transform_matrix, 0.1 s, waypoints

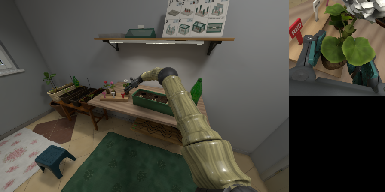R 1067 -313 93, 35 75 -56, 91 -41 1, 56. Base. Head -28 31. Camera 130 -43 578, 76 -40 -52, -47 -88 0
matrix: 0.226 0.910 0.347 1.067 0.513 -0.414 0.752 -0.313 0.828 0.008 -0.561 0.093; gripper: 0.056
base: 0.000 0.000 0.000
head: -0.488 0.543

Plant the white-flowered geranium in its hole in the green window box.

matrix: 0.348 0.777 0.525 1.057 0.436 -0.630 0.643 -0.324 0.830 0.005 -0.558 0.118; gripper: 0.053
head: -0.485 0.543
